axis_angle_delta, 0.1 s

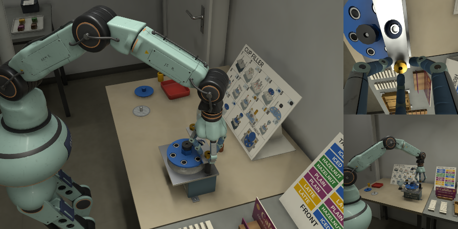R 525 -354 985, 1 0 -100, 77 -64 1, 39, tips 0 -27 147, 24 14 147, -23 14 147. Base. Camera 213 -1031 1727, 22 75 -62, 96 -29 -2

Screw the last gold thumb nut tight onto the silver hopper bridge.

position: 0.0 0.0 0.0; rotation: -0.01 0.01 1.00 27.5; gripper: 3.8; thumb: 0.0 0.1 0.0; index: 0.0 0.0 0.0; middle: 0.1 -0.1 0.0
